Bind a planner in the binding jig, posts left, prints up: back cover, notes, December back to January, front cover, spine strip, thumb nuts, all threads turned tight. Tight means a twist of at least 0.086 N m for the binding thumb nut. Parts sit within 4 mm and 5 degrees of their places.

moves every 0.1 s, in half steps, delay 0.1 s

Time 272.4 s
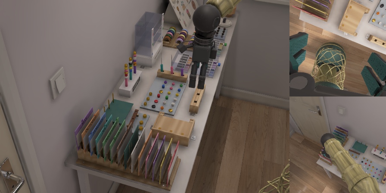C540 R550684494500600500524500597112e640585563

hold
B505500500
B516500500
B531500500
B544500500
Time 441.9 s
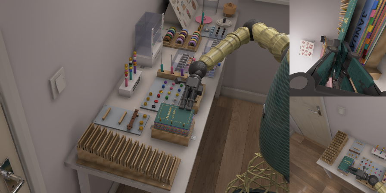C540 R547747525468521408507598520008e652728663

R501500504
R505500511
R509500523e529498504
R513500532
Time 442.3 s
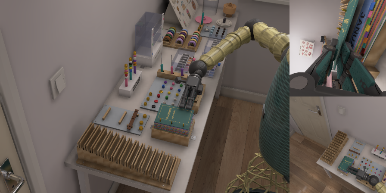C540 R548747528468521408507598520010e655727663

R511490532502496502500
R508472525510490506500
R503458514516484509500
R499446504521480512500
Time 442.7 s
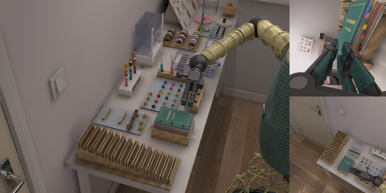C540 R550742533473526407502596526010e658722665

R490452500523476513524
R477468499525474513500e437508493
R467490499525474511500e426518488
R461504500525474513500
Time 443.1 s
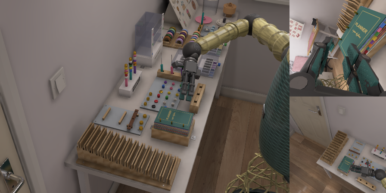C540 R546735534487541410487590542034e645722664

R459510501523474513500
R457512501523474513500
R457512501525476513500
R457512499525476513500
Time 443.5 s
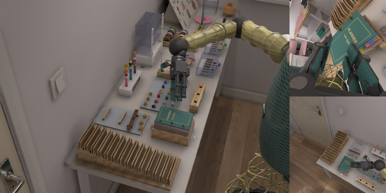C540 R537738534499556417469579553034e628723660

R457512499525476513500e423502474
R457514501526476515500e427500473
R457514501526476515500e428494473
R457514501525476513500e428490471
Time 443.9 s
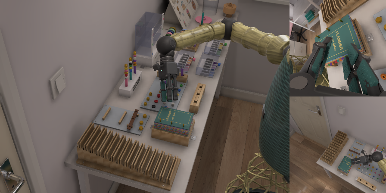C540 R528741535507570429452564559034e612723654

R457514501525474513500e430490468
R457516501525474513500
R457518501526476515500
R457518501526476515500
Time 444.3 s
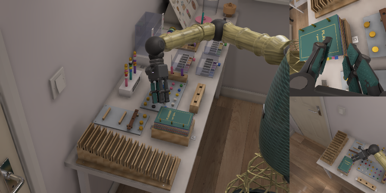C540 R518744536512583445435548559034e598720648

R457518501525476513500e441486466
R457520501525476513500e446486467
R455520502526476515500e448484467
R458520503526474515500e452482468
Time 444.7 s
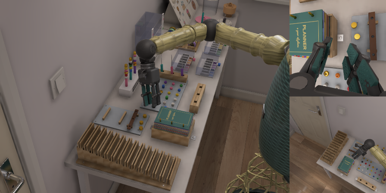C540 R509749536512592464421531553034e586717641

R457522501526474515500e454482467
R457522501526476515500e456484467
R458522503525476513500e458482468
R458520503523476513500e463484469
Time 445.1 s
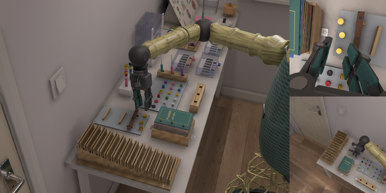C540 R500753537507598484409514540034e577713634

R462518502521480514500e467488470
R469516501519482510500
R478512501514486507500
R485506499510492506500
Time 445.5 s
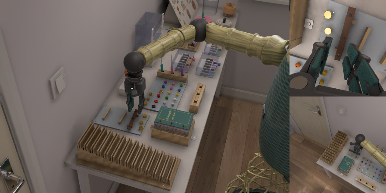C540 R493757538502600498404502528034e571710629

R494502499
R498500498
hold
hold
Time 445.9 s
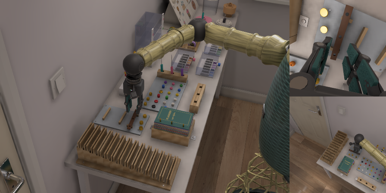C540 R491757538500600500404500527034e570710628

hold
R501506494500500500491
R499512488
R495522479
R494530471e485520481
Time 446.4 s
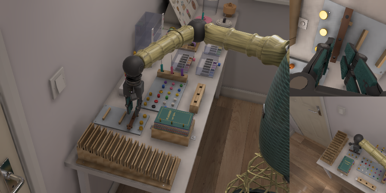C540 R491760535500600500404500527025e569711627

R495532477e488524482
R497530486
R499520494
R501512496
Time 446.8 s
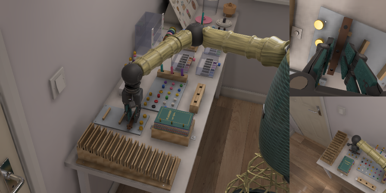C540 R490766532500600500404500527025e567714624

hold
hold
R500500502500500500475
hold
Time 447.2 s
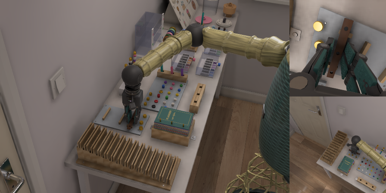C540 R490767532500600500404500527024e567715624

hold
hold
hold
hold
R500484498
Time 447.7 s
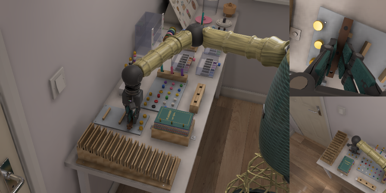C540 R490767532500600500404500527015e567715624

R500466498e498488500
R503444497500504502500e496480499
R509434496500508500500e496474501
R519442492500518500500e496472501
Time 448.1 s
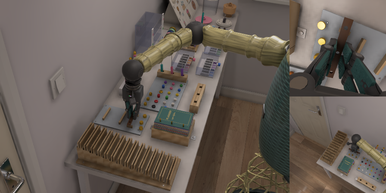C540 R491756531500600500405500530015e567710625

R526460486500530500500e498484500
R531472483500536500500e500490502
R533474482500536498500e500492502
R535476482500536498500e500490502
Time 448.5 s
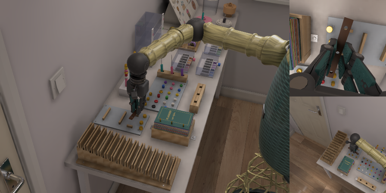C540 R497749528499600500415500552015e567707625

R533476482500536500500e501474504
R533478484500536500500e501456506
R533478482500536498500e501464506
R533480484500536498500e500482502
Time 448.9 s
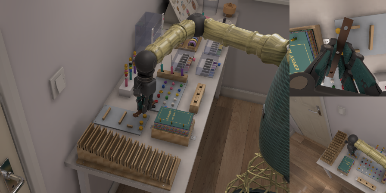C540 R505744524499600500432499573015e567701627

R533482484500536498500e500492500
R533486484500538500500e500498498
R533488482500536500500
R533492482500536500500
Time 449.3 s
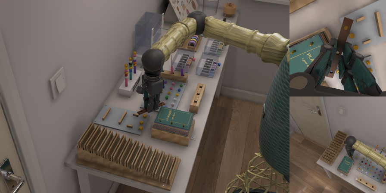C540 R512741521499600500455500589015e567699627

R533494482500536500500e497496497
R533494482500536498500e497504497
R533496482500536498500e497502497
R533498482500538500500e497498497
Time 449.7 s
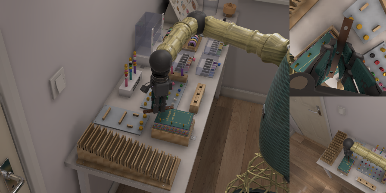C540 R519740517500600500481500598015e567699626

R533502482500538500500e497500497
R533502484500536500500e497502497
R533502484500536498500e497502497
R533504482500534498500e498502498
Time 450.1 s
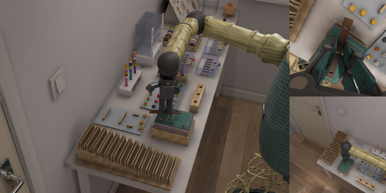C540 R526740514499600500509500600015e567699626

R529502483500532500500e498500498
R526504486500528500500e497500497
R520502489500522500500e497504497
R515502493500516498500e497502497
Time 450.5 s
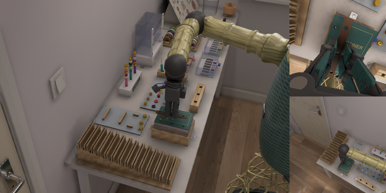C540 R532741511499600500529500596015e566699625

R509500496500510498500
R503500497500504500500
hold
hold
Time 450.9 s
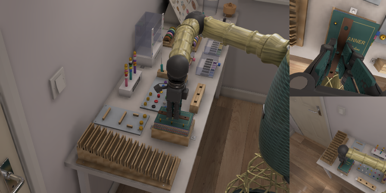C540 R533741510500600500534500594015e566699625

hold
R499502496
R496504491
R492506483
R491508479500498500500
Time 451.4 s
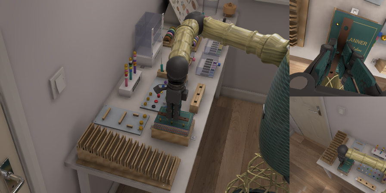C540 R532742508500600500533500594015e564699623

R494512483e489512486
R495512489
R497514495
R500514498
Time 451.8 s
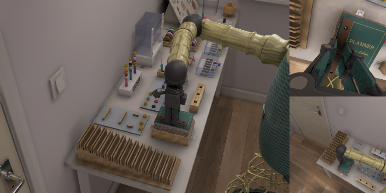C540 R531745506500600500533500595015e562701621

R500514500
R500514500
R500514500
R500510500
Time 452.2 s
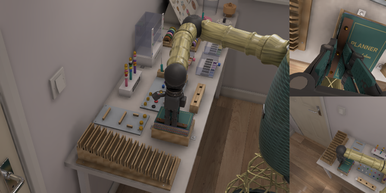C540 R531748506500600500533500595015e563702621

Re500506498
hold
hold
hold
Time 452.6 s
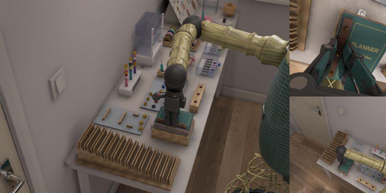C540 R531748506500600500533500595015e563703621

R500502498500500500511
hold
hold
hold
